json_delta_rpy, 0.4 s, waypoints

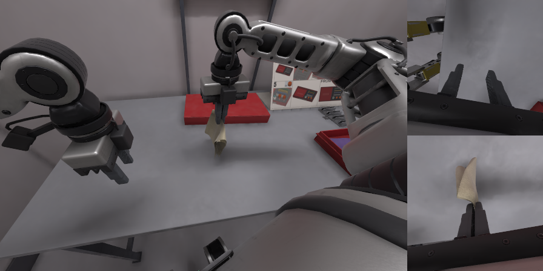R 372 -236 159, 1 0 -100, -30 -95 -1, 2. L 341 39 142, 0 0 -100, 95 -32 0, 41. Base. Head -28 45. Camera 112 -39 410, 62 -34 -70, -48 -88 0

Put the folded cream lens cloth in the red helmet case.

{"right": {"position": {"x": -83.2, "y": -119.5, "z": -1.2}, "rotation": {"roll": 0.0, "pitch": 0.4, "yaw": -1.0}, "grip": 0.00}, "left": {"position": {"x": -0.2, "y": -0.1, "z": 0.1}}}
